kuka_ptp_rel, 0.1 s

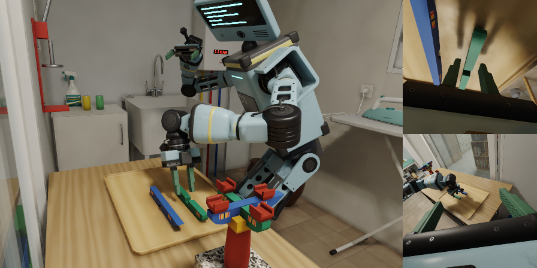R joints 93 35 -26 134 -101 74 24, 421 -56 1193, 41 85 -33, 90 -44 -4, 110. L joints 75 66 -58 106 -120 104 -35, 436 454 803, -11 33 -94, -94 -34 -1, 36. Torso joints 391. Base. Camera 507 1177 1179, -15 -95 -27, -99 15 4

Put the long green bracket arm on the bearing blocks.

L: PTP_REL {A1 -0.39, A2 -0.17, A3 -0.23, A4 -0.25, A5 -0.36, A6 -0.53, A7 0.09}
